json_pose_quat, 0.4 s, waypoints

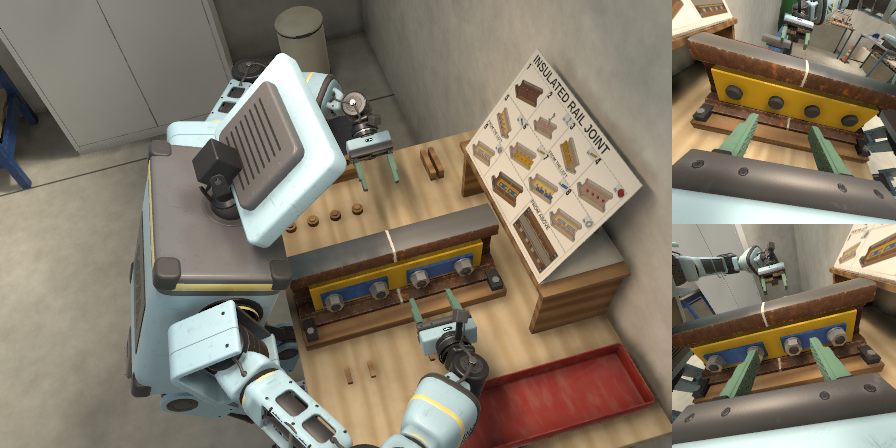R 466 -170 194, 0 97 -26, 100 0 -1, 70. L 454 191 188, 3 -91 -42, -100 -3 1, 70. Base. Camera 254 -765 1316, 4 61 -79, 97 -22 -12
{"right": {"position": [0.466, -0.170, 0.194], "rotation": [0.431, -0.562, -0.560, -0.429], "gripper": 0.070}, "left": {"position": [0.454, 0.191, 0.188], "rotation": [0.376, 0.608, -0.585, 0.383], "gripper": 0.070}, "base": [0.000, 0.000, 0.000]}

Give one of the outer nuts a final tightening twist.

{"done": true}
